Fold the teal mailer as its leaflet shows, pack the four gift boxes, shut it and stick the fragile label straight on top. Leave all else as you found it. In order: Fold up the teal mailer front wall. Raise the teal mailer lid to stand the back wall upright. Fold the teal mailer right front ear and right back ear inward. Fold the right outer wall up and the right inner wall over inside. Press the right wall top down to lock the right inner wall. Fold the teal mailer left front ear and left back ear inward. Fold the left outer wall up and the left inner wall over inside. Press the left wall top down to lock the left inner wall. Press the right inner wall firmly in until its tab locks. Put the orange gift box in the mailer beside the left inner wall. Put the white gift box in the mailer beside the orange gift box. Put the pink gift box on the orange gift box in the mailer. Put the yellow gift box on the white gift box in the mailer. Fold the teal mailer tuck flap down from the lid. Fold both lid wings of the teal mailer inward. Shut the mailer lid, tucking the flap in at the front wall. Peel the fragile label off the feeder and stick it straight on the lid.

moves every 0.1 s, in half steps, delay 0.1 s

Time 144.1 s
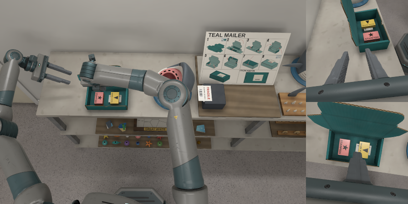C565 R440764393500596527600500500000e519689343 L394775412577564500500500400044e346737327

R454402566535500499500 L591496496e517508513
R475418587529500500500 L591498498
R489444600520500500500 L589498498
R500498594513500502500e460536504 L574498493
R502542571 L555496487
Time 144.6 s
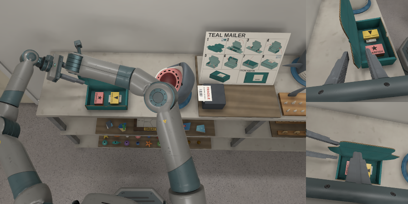C565 R431745409501588548600499500000e507683339 L413775412577564500500500400044e348739328

R502546540 L530496486
hold
hold
R503504495
hold
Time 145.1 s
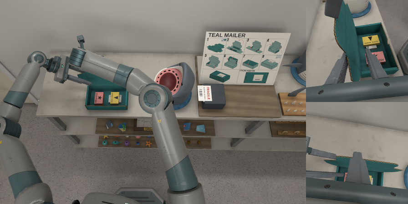C565 R431751419500587550600500500000e503689340 L420775411577564500500500400044e348740328

R504504497 L502498500500500500460
L502498498500500500460
L502498498500500500460
L502498498500500500485
R505502495
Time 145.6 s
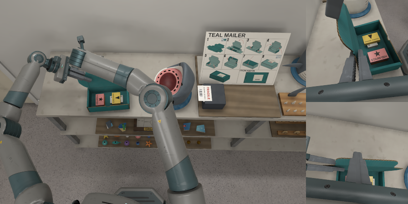C565 R430751419500587550600500500000e503689340 L420775411577564500500500400006e348740328

R505504473
R502506449
R502514436
R500524439 L502500500
R500538447
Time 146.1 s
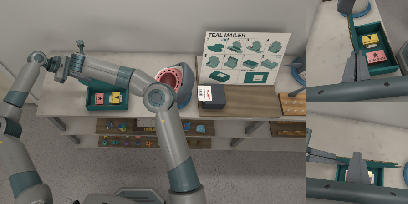C565 R431750412500586551600500500000e507685340 L420775410577564499500499400002e348739328

R499550453e505504503
R499562465
R500568478
R499570496
R500564508
